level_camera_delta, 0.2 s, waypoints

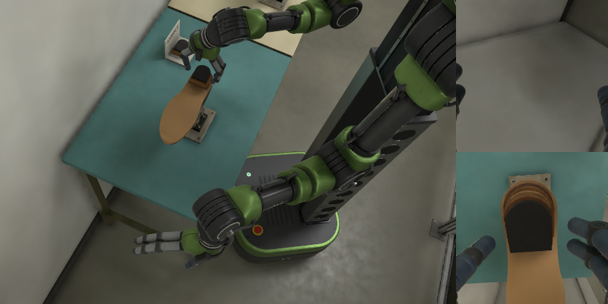R 37 1026 773, 0 100 -1, 93 -1 -37, 70, tips 0 -45 145, 12 42 147, -12 42 147. L -31 955 209, -67 74 -10, 75 65 -12, 126, tips 0 75 145, 12 -74 147, -12 -74 147. Base. Camera 1293, 10 89 44, 99 -11 0

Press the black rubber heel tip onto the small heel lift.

R504463507496501498509t500496500i500505500m500506500 L500500500 B500500500
